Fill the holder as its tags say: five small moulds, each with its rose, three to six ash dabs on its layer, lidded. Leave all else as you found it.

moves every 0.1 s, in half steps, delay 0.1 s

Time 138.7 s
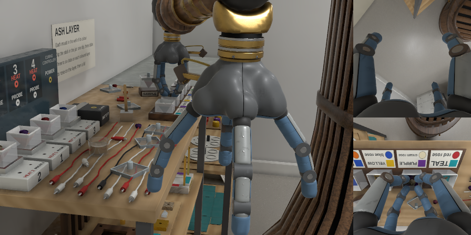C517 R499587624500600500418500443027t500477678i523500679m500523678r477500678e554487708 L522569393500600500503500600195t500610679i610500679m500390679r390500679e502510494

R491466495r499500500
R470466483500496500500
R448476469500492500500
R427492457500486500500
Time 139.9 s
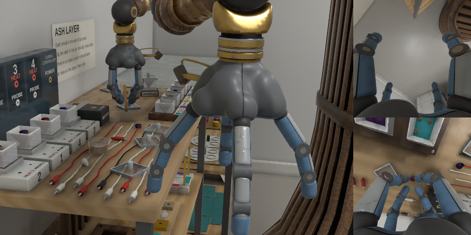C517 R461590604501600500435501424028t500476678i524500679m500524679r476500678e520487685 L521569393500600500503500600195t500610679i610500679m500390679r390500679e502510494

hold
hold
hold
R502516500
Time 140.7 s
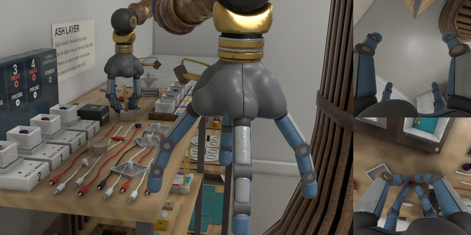C517 R460597604500600500436500423028t500476678i524500679m500524679r476500678e520491682 L521569393500600500503500600195t500610679i610500679m500390679r390500679e502510494

R502506502r509500500
Ri495500500m500495500r504500500
Rt500504500i495500500m500495500r504500500
Rt500501500i498500499m500498499r502500499
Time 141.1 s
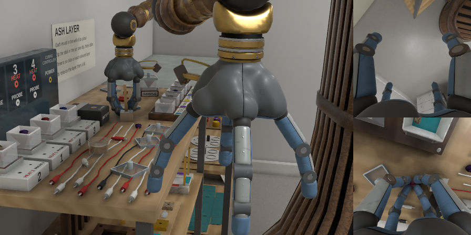C517 R460599604500600500436500423018t500482679i519500679m500519679r482500679e520492681 L522569393500600500503500600195t500610679i610500679m500390679r390500679e502510494

Rt500503498i495500497m500495497r506500497
R502498502
R504482504i496500498m500496498r504500498
R509466511t500502499m500497498
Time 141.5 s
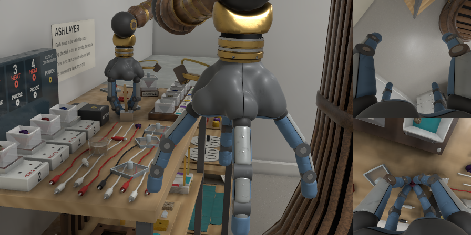C517 R460598604500600500436500423016t500483678i518499679m500518679r483500678e520491682 L521569393500600500503500600195t500610679i610500679m500390679r390500679e502510494

R519456532500502500500
R532452555500504500500
R542458574500506500500e547470561
R549468583500506498500e557470564
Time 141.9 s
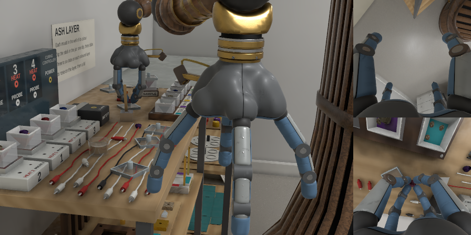C517 R465589613499600500434499425016t500483678i518499679m500519678r483500678e525487690 L521569393500600500503500600195t500610679i610500679m500390679r390500679e502510494

R551476587500506498500i496500498m500496498r505500498e565474562
R549480587500508498500t500503499m500495498e568474557
R550484589500508498500
R552486589500508500500t500503498
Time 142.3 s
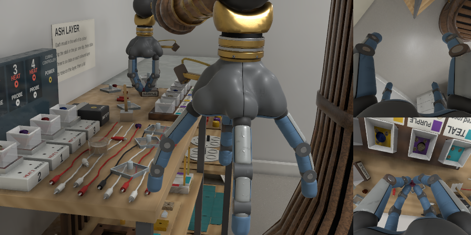C517 R476584632500600500430499429016t500483678i518499678m500518678r484500679e541481704 L522569393500600500503500600195t500610679i610500679m500390679r390500679e502510493

R551488587502510500500
R552490589502510498500
R552492589500508498500m500496498e574468536
R552494589500508500500e576468532
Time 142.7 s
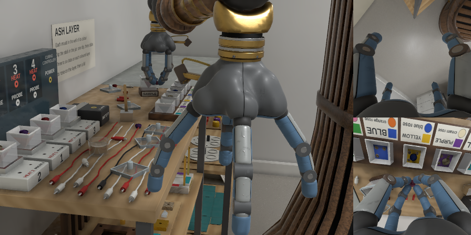C517 R487581652500600500425500434015t500483678i518499678m500518678r484500679e560476715 L522569393500600500503500600195t500610679i610500679m500390679r390500679e502510493

R551496587500508500500e575470526
R551496587500508498500
R552498589502508498500
R549500587502508500500
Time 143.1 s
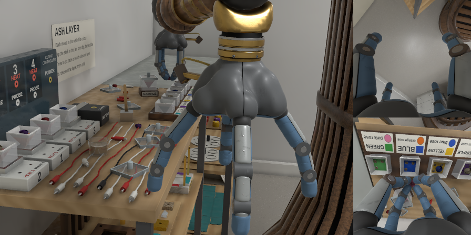C517 R499581672500600500421500439015t500483678i518499678m500518678r484500678e578468722 L522569393500600500503500600195t500610679i610500679m500390679r390500679e502510494

R549502583500506500500
R546506576500504500500
R536514558502504500500
R522520538
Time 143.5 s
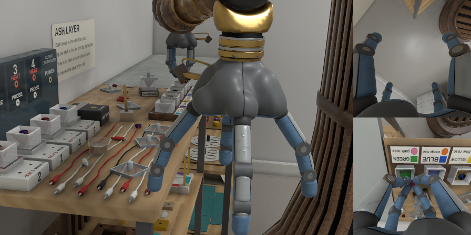C517 R509582690500600500419499442015t500483678i518499678m500518678r484500678e595464724 L522569393500600500503500600195t500610679i610500679m500390679r390500679e502510494

R512524517
R504526502
R502518498
Rt500502499i497500498m500497498r503500498
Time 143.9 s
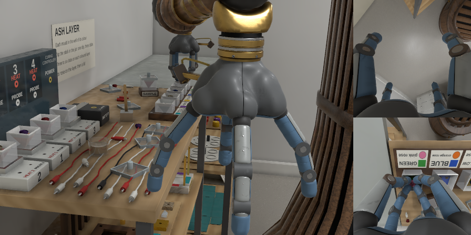C517 R511588694500600500418500443015t500483678i518499678m500518678r484500678e598466723 L521569393500600500503500600195t500610679i610500679m500390679r390500679e502510494

Rt500501499i499500499m500499499r501500499
R502494498t500499500i501500500m500501500r499500500
R502492498t500499500i502500500m500501500r499500500e492492503
R500490498t500498500i502500500m500502500r498500500
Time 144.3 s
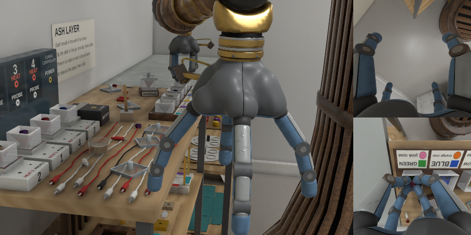C517 R511588694500600500418500443017t500482678i519499678m500519678r483500679e598466723 L522569393500600500503500600195t500610679i610500679m500390679r390500679e502510494

R500492498t500497500i503500500m500503500r497500500
Rt500496500i504500500m500504500r496500500
Rr495500500
Rt500497500
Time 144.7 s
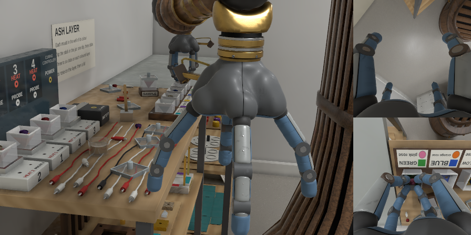C517 R511587694500600500418500443024t500479678i522499678m500522678r480500678e597465723 L522569393500600500503500600195t500610679i610500679m500390679r390500679e502510494

R502494498t500498501
R500478498
R492462497i501500501
R465452492500498500500r499500500
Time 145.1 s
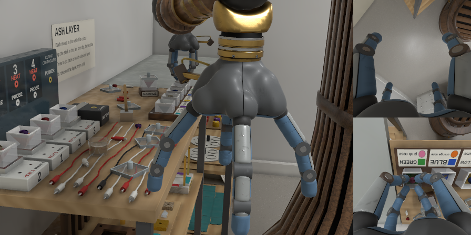C517 R510584694500600500418500443028t500476679i523499678m500523678r477500678e597464724 L522569393500600500503500600195t500610679i610500679m500390679r390500679e502510494

R438450482500496500500
R415456479500494500500
R403464478500492500500e403492494
R399476477500492500500e396494489
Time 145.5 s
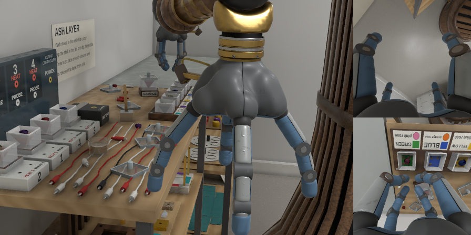C517 R495574691500600500420500440028t500476679i524499679m500523678r476500678e587460724 L522569393500600500503500600195t500610679i610500679m500390679r390500679e502510494

R397484477500492500500e400504482
R399496477500490500500e399514475
R399508477500490502500e400520468
R403528478500492502500e405530462
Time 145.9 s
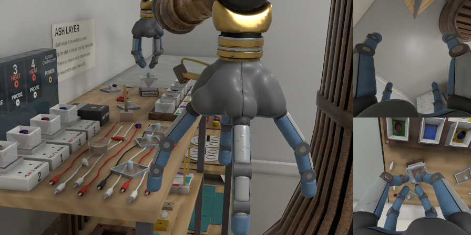C517 R472573686501600500425500434028t500476679i524499679m500523678r476500678e564461721 L521569393500600500503500600195t500610679i610500679m500390679r390500679e502510494

R414544481500492502500e413538457
R436558485e431542459
R461562490502496504500
R483552496502496504500
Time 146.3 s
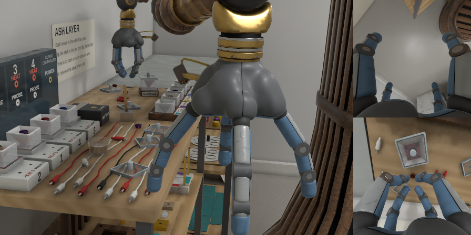C517 R454584682501600499428500431028t500476679i524499679m500524678r476500678e546468712 L521569393500600500503500600195t500610679i610500679m500390679r390500679e502510494

R498536498
R504518500
hold
hold
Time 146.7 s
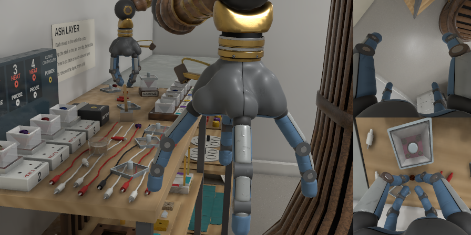C517 R453590682500600500429500430028t500476679i524499679m500524678r476500678e543474709 L522569393500600500503500600195t500610679i610500679m500390679r390500679e502510494

R502498500500500500500
hold
R502500498
R504516498
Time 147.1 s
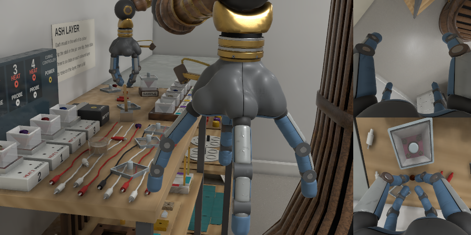C517 R453591682500600500429500430028t500476679i524499679m500524678r476500678e543474709 L522569393500600500503500600195t500610679i610500679m500390679r390500679e502510494

R504532498
R502536498
R500528500t500503500i496501500m500498501r502500501
R502516498t500505500i494501500m500496501r507500501
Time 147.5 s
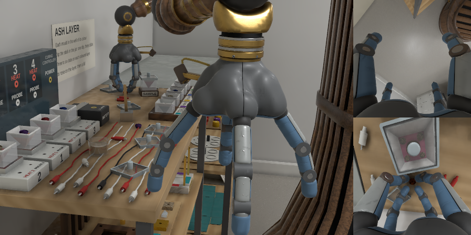C517 R453597682500600500429500430028t500476679i524499679m500524678r476500678e542478707 L522569393500600500503500600195t500610679i610500679m500390679r390500679e502510494

R502506498t500505500r505500500
Rt500505500i494500500m500494500r506500500
Rt500501499i498500499m500498499r502500499
Rt500503498i494500497m500494497r506500497
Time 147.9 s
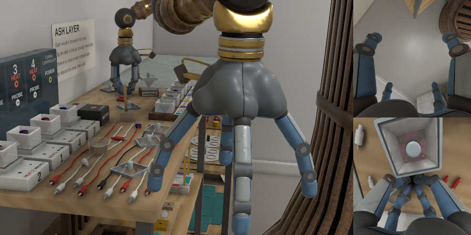C517 R453599682500600500429500430018t500482679i518500680m500519680r481500679e542479706 L522569393500600500503500600195t500610679i610500679m500390679r390500679e502510494

R502500500t500504497i494500496m500494496r507500496
R502496500r506500497
R502480500e494486503
R504458498t500503499e495472509
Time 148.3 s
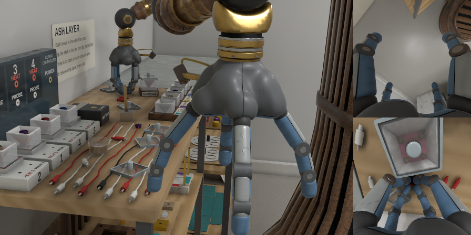C517 R453599682500600500429500430016t500482678i517500678m500518678r482500678e542479706 L521569393500600500503500600195t500610679i610500679m500390679r390500679e502510494

R506434497i496500498e502462516
R514416497m500496498e512456523
R533414492500504500500e527454529
R555424488500506498500e537458530
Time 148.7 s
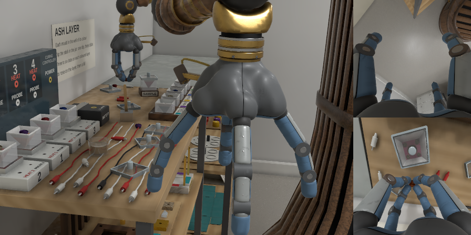C517 R455583682499600500429500430016t500483678i517500678m500518678r483500678e545471711 L521569393500600500503500600195t500610679i610500679m500390679r390500679e502510494

R577444484500508498500e556466532
R592462480498508498500e566474531
R602480479498508498500
R604494479500510498500
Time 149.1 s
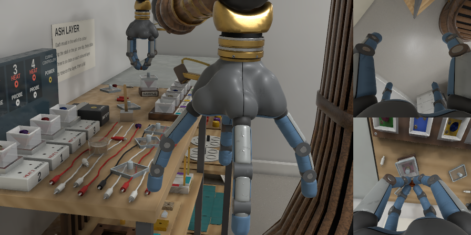C517 R472572678499600500425500434015t500483678i517500678m500518678r483500678e558462718 L522569393500600500503500600195t500610679i610500679m500390679r390500679e502510494

R604506477500510498500
R604516477500510498500e568506513
R598526480500508498500
R586536481498506500500
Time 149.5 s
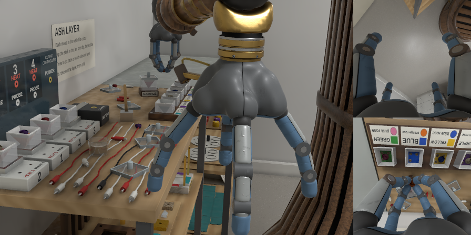C517 R495575673500600501420500440015t500483678i517500678m500518678r483500678e575462723 L522569393500600500503500600195t500610679i610500679m500390679r390500679e502510494

R565544483498504500500
R541548490500504498500
R517542494
R504532498
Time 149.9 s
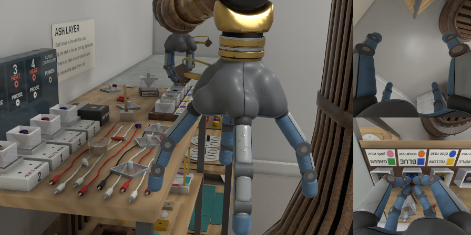C517 R507585670500600500418500443015t500483678i517500678m500518678r483500678e586468722 L522569393500600500503500600195t500610679i610500679m500390679r390500679e502510494

R502518498
R504506500t500502499i497500499m500497499r504500498
Rt500501500i499500500m500499500r501500500
R502496500t500499500i501500500m500501500r499500500
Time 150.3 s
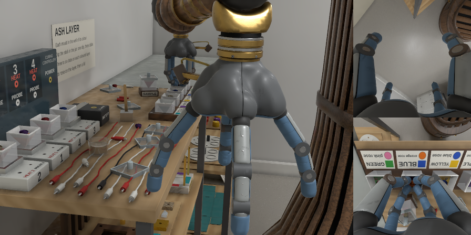C517 R507589670500600500418500443016t500483678i517500678m500518678r483500678e586471721 L521569393500600500503500600195t500610679i610500679m500390679r390500679e502510494

R500490498t500499500m500501500
R500488498t500498500i502500500m500502500r498500500
Rt500497500i503500500m500503500r497500500
Rt500496500i504500500m500504500r496500500
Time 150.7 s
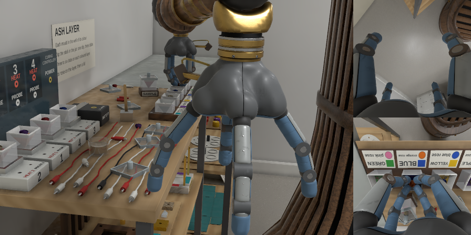C517 R507587670500600500418500443019t500481679i519500679m500520678r481500679e586471722 L522569393500600500503500600195t500610679i610500679m500390679r390500679e502510494

Rt500496500i504500500r496500500
hold
R502494500i502500500m500502500r498500500
R500480500t500499500
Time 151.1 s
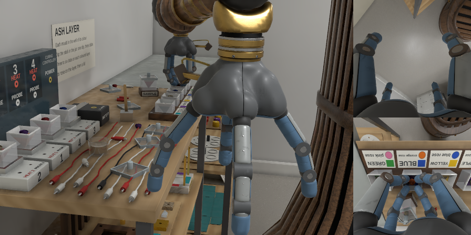C517 R507587670500600500418500443027t500477679i523500678m500523678r477500679e586471722 L522569393500600500503500600195t500610679i610500679m500390679r390500679e502510494

R496464502
R479452512e483466508
R458450525500498500500
R436458539
